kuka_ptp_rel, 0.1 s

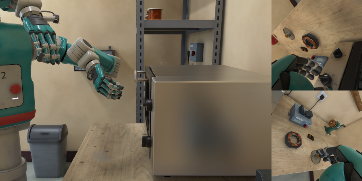R joints 117 18 -84 107 -101 95 -93, 327 16 314, 0 0 -100, 100 0 0, 63, tips 10 -8 81, 14 69 82, 3 70 83, -8 70 80, -19 69 68. L joints 47 62 -43 142 33 -93 -34, 334 208 217, 60 69 -41, -46 72 52, 24, tips 10 -14 82, 14 -48 83, 3 -48 83, -8 -48 80, -19 -50 72. Torso joints 479. Camera 815 -209 345, -69 70 -19, 71 71 0

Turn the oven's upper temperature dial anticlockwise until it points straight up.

R: PTP_REL {A1 0.01, A2 -0.07, A3 0.00, A4 -0.04, A5 0.00, A6 0.02, A7 0.03}
L: PTP_REL {A1 1.96, A2 -4.68, A3 -6.74, A4 -4.06, A5 -8.64, A6 -3.40, A7 -5.61}
L: GRIP(25.0)
